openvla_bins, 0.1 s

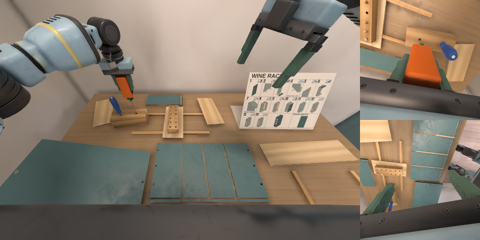R 189 -122 288, -17 68 71, 35 72 -60, 108. L -245 -149 544, -1 64 77, -100 7 -7, 42. Base. Head 0 50. Camera 565, 0 -64 -77

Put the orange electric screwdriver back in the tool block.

128 128 128 128 128 128 251 128 131 132 128 128 128 75 128 128 128 128 128
